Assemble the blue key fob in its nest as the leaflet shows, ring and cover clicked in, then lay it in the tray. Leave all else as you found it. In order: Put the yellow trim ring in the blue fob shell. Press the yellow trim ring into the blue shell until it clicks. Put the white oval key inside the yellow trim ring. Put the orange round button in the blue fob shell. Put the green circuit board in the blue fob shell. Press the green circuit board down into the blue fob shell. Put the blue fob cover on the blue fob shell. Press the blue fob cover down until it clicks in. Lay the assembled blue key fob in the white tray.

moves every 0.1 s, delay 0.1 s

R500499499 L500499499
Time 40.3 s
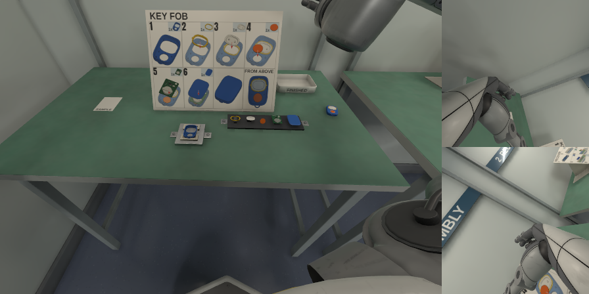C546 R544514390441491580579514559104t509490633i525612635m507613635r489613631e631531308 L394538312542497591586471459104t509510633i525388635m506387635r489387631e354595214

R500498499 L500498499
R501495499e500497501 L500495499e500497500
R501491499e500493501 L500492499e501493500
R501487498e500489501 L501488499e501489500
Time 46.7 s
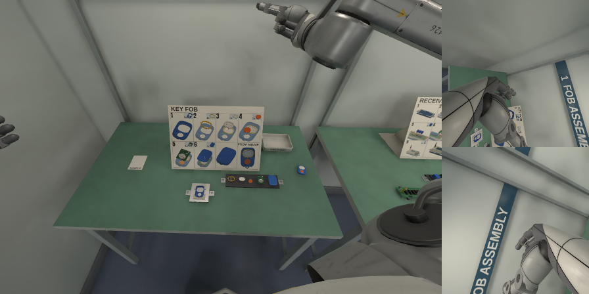C546 R531528398424481562553536576046t511507633i517591632m507547581r489543572e631541311 L412547306567499574560442445104t509510633i525388635m506387635r489387631e356598215

R473554495482480520500t502510490i500491493e500528503 L537507476486522477500
R475552489480481520500t502510492i500491496 L533503475486521477500e512519512
R477550485478483520500t502510496i501491499 L531500476486520476500
R479548482477485521500t501508499i500495500 L527498478486518475500
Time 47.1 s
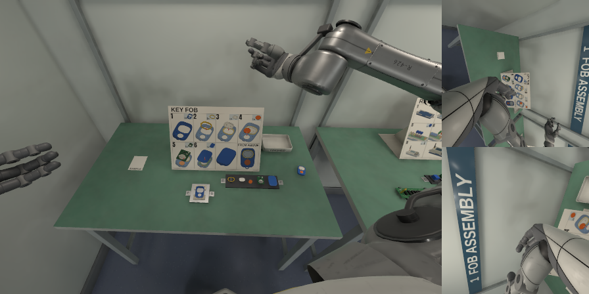C546 R520550396416471546518566573026t515520623i517578623m507547581r489543572e630553313 L427550296583487554521418447104t509510633i525388635m506387635r489387631e359604218

R480541480476486521500t501505500i501496501 L522494480485516474500
R482538477475488521500t500504500i500498500e499510500 L518492481484515474500
R483533475475489521500t500501500i500499500 L514491483484514474500
R485529475476491520500t500503499i501493498m500500498r500500498 L511490487483512473500
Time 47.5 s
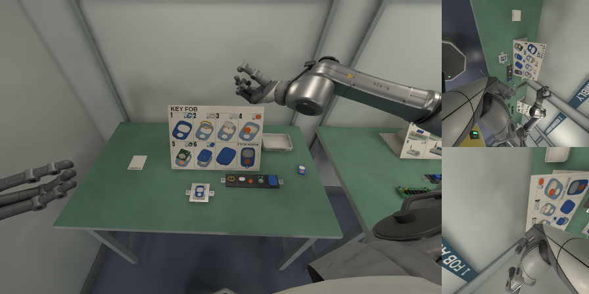C546 R511567387419460544479588543017t516527622i518573624m507547581r489543572e630562312 L436545287584464540474408470104t509510633i525388635m506387635r489387631e365613223

R487523479478493519500t500501500i500499500m500500499r500500499 L507490492482510473500
R489518481480494517500t500502500i500501500e495478509 L505491496481509474500
R490514483482495516500m500500501r500500501e493465513 L502492499480508474500
R492512483481496516500e492471512 L500494503480506475500
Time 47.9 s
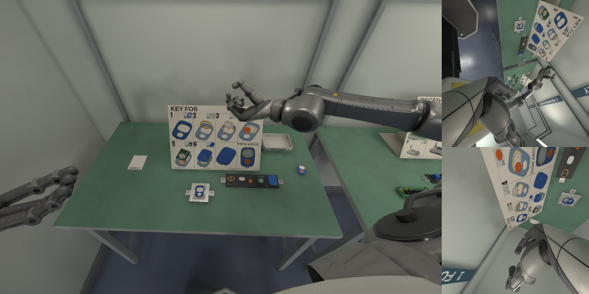C546 R507575381426454549457588517015t516528622i518572623m507547579r489543571e629561313 L438541286574447542443418496104t509510633i525388635m506387635r489387631e370618224

R491513481479497517500e493488510 L499496506479505476500
R491513482477497518500e495502507 L499499510478504476500
R492511484475498520500e495509506 L499501513477504476500
R493512485474499521500e497516504 L499505515476503477500
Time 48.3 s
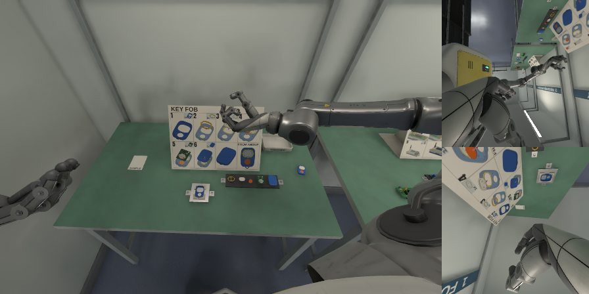C546 R505581375436453561435575490015t516529622i518573623m507547580r489543571e628555316 L437540290557439555420445523104t509510633i525388635m506387635r489387631e376624222

R494510487474501521500e496520503 L499507517476503478500
R495510490474502521500 L500510519475502479500
R497510493474503521500 L500514520474501479500
R498510494475504521500 L501517520474501480500
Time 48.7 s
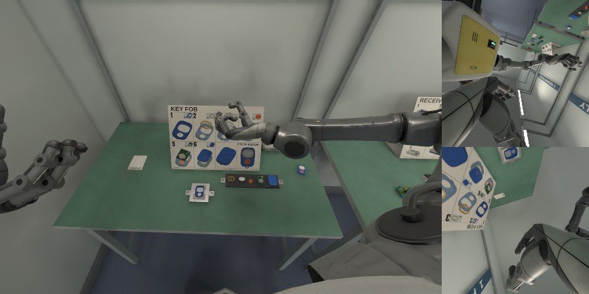C546 R503586372451462578416544468015t516529622i518573623m507547580r489543571e626562317 L437544299542447574409484539104t509510633i525388635m506387635r489387631e381629219

R499511495475505520500 L503521520474501480500
R500513497474506520500 L505524521474501481500
R500515499474507520500e495526498 L506527521473500482500
R501516499474508519500 L507530519472500482500
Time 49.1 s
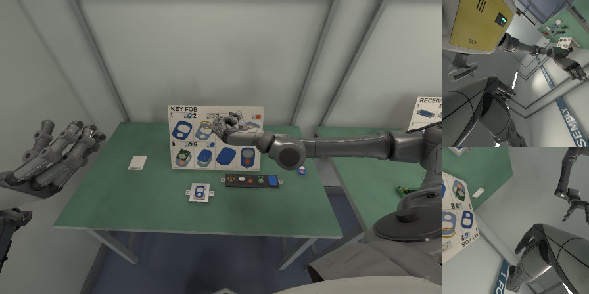C546 R503592372466482592406505466015t516529622i518573623m507547580r489543571e625573316 L438554309531469590411525539104t509510633i525388635m506387635r489387631e383630214

R501519499474509518500 L508533518472499483500
R502522499474510518500 L509537516472499483500
R502524498474511517500 L511539514471498484500
R502527497473512516500e491528495 L512542511471497485500
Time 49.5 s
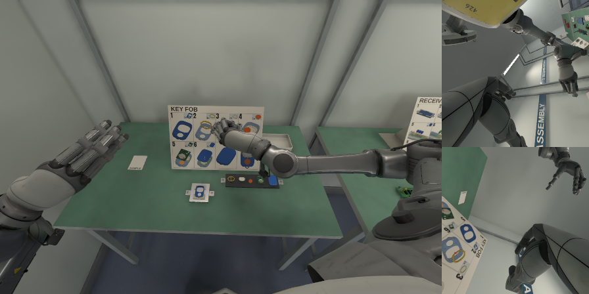C546 R505603372481515597407466487015t516529622i518573623m507547580r489543571e622587313 L442572318526505597423562517104t509510633i525388635m506387635r489387631e378626208

R502530495473512515500e490527495 L513544508471497486500
R501532492473513515500e489529494 L513545505471497487500
R501534490473514514500e487530492 L512545502472496488500
R500535486473515512500e486530492 L511544499474495490500
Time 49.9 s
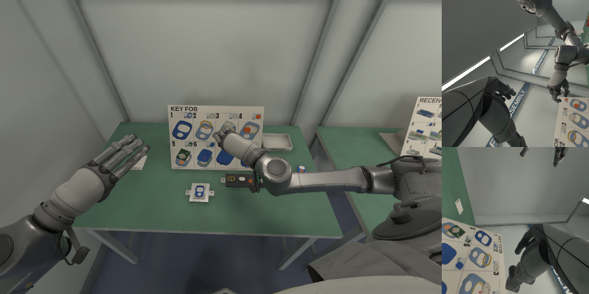C546 R506616370490544589415449516015t516529622i518573623m507547580r489543571e619595311 L447589321525534590436576489104t509510633i525388635m506387635r489387631e369617208

R500537481473515511500e484531491 L510544496475494492500
R499538476472515510500e483532490 L509546492474493493500
R498538472472515509500e480531489 L507551487472492493500
R496537466471516508500 L505556482470490494500
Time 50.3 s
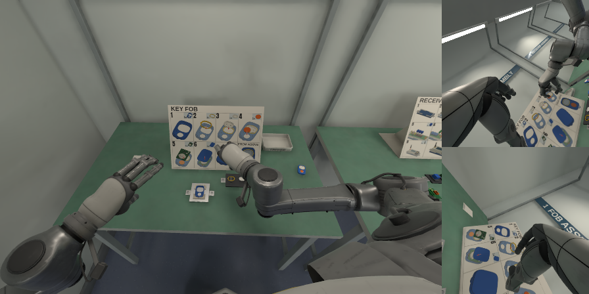C546 R506635360497578563433452557015t516529622i518573623m507547580r489543571e612611306 L451613318523566572450571451104t509510633i525388635m506387635r489387631e358602216

R495535461471516506500 L502558477469488496500e496492513
R493532454471516505500 L498558471469487499500e498496510
R492528449471516504500 L492555467471486501500e500499505
R491522447472515502500 L488549466473486503500
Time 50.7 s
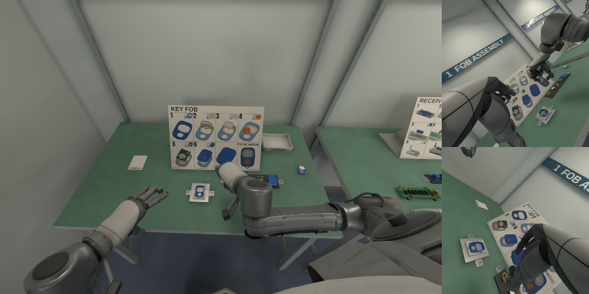C546 R504648343500595531451473582015t516529622i518573623m507547580r489543571e604621301 L450635308517587546462548421104t509510633i525388635m506387635r489387631e357601219

R491514451475512501500e469527484 L484541467477486505500
R493507463482509501500e476518488 L486529474483490505500
R497502481491505500500 L493514486492495504500
R500500494
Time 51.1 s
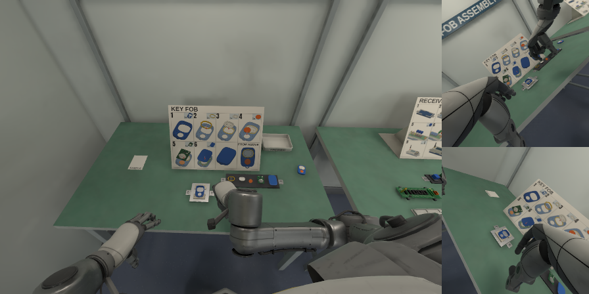C546 R500654325499600501465499594015t516529622i518573623m507547580r489543571e594633294 L444651295506598521475522406104t509510633i525388635m506387635r489387631e358602217

hold
L501498500500500500500
hold
hold
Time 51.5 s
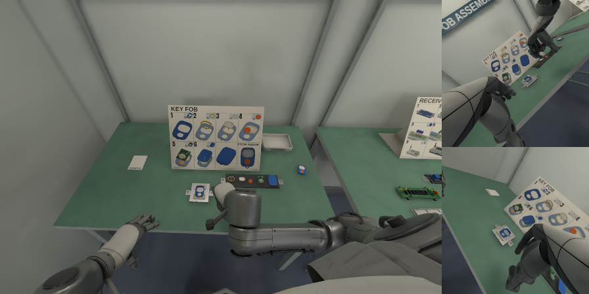C546 R500654324500600500465500594015t516529622i518573623m507547580r489543571e592633293 L444651295505598520475521405104t509510633i525388635m506387635r489387631e358602217

R501499499 L501498499
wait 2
R501499500
hold
R501499499
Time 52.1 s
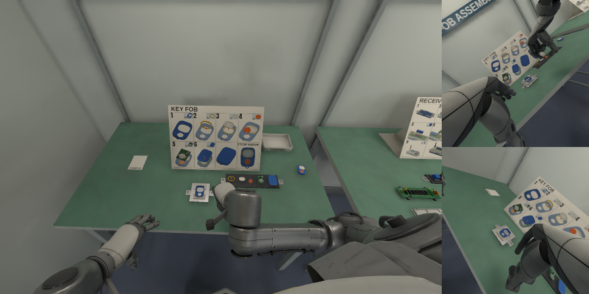C546 R500654324500600500465500594015t516529622i518573623m507547580r489543571e592633293 L444651295505598520475521405104t509510633i525388635m506387635r489387631e358602217

B506503493
B516508481
B530513466
B541518453
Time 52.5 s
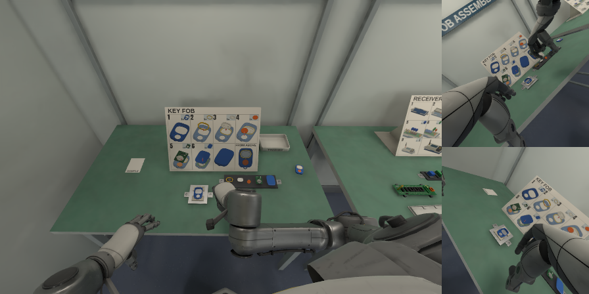C546 R500654325500600501465499594015t516529622i518573623m507547580r489543571e591633295 L443650296505598521475521406104t509510633i525388635m506387635r489387631e358602216

B551521442
B557523435
B560524432
B558524433
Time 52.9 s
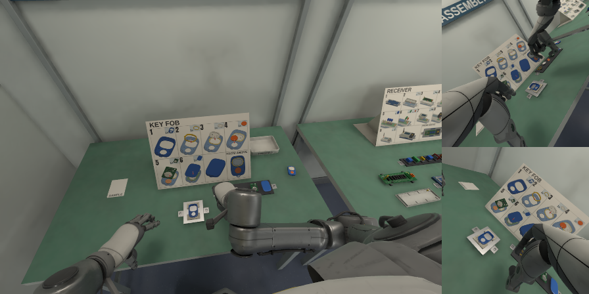C546 R501654325500600500465500594015t516529622i518573623m507547580r489543571e593633293 L444651295506598520475521405104t509510633i525388635m506387635r489387631e358602218

B554522437
B546519445
B536516457
B524511472
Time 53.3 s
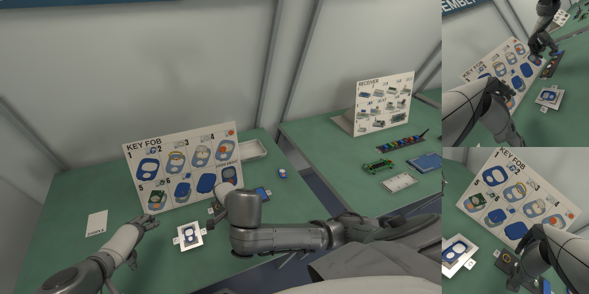C546 R501654324500600500465500594015t516529622i518573623m507547580r489543571e593633292 L444651294506598520475521405104t509510633i525388635m506387635r489387631e359602216

B512505487
hold
hold
hold
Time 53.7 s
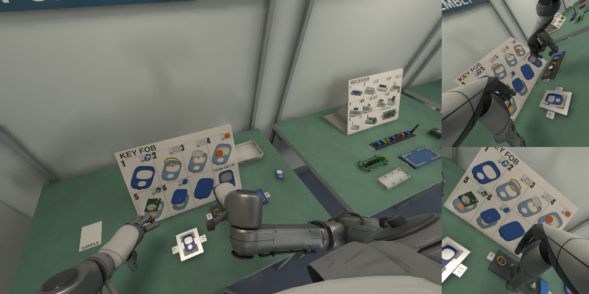C546 R501654324500600500465500594015t516529622i518573623m507547580r489543571e593633292 L444651294505598520475521405104t509510633i525388635m506387635r489387631e358602217

hold
hold
hold
hold
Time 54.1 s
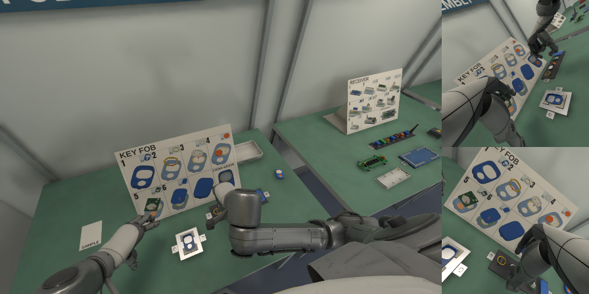C546 R501654324500600500465500594015t516529622i518573623m507547580r489543571e592633293 L444651295505598520475521405104t509510633i525388635m506387635r489387631e358602217

hold
R501499499
hold
R499502502 L499502502
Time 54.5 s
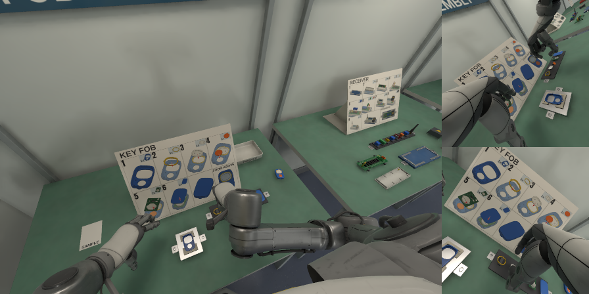C546 R500654324500600500465500594015t516529622i518573623m507547580r489543571e592633293 L444651295505598520475521405104t509510633i525388635m506387635r489387631e358602218

R497507507 L497507508
R495515514 L495515515
R492525521 L492526521
R492531521 L492531521
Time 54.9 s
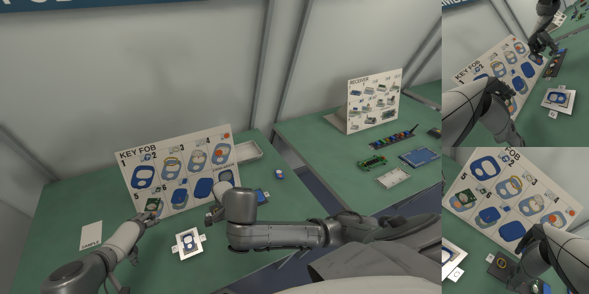C546 R499659329500600500465500594015t516529622i518573623m507547580r489543571e592633294 L442655299505598520475521405104t509510633i525388635m506387635r489387631e358602219

R494530515 L494530515e506509505
R498522507 L498522507500500500500
R500510501 L500510501
R501502499
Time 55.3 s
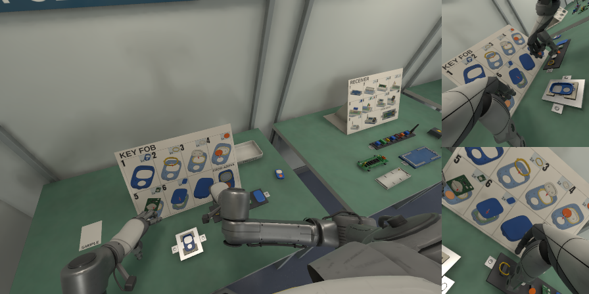C546 R497669334500600500465500594015t516529622i518573623m507547580r489543571e591634293 L440666305505598520475520405104t509510633i525388635m506387635r489387631e361606220

hold
hold
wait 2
L501500500
hold
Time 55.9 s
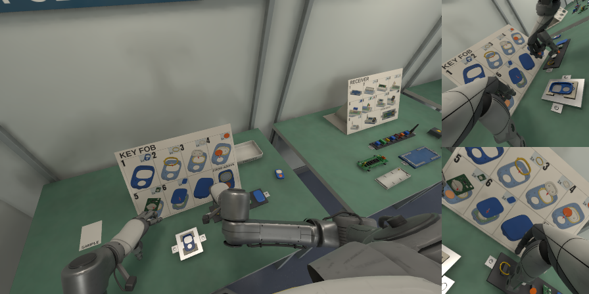C546 R497670334500600500465500594015t516529622i518573623m507547580r489543571e591634293 L440666305505598520475521405104t509510633i525388635m506387635r489387631e361606220

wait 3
Lr500507501
Lr499535497
Li501500500r499565471
Lr500556448
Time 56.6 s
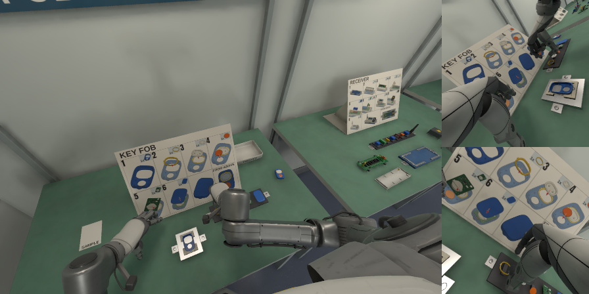C546 R497670334500600500465500594015t516529622i518573623m507547580r489543571e591634293 L440667305505598520475521405104t509510633i525388635m506387635r488400632e361606220

Lr500529447
Lr501506474
Lr501501493
Lr501500496
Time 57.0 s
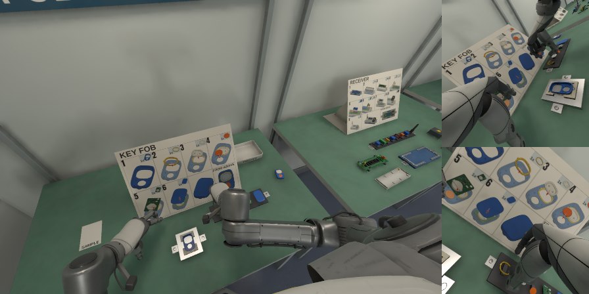C546 R497670334500600500465500594015t516529622i518573623m507547580r489543571e591634293 L440667305505598520475521405104t509510633i526388635m506387635r489457575e361606220

R501502498
R501506496499500500500e502499500
R501511494
R501516495
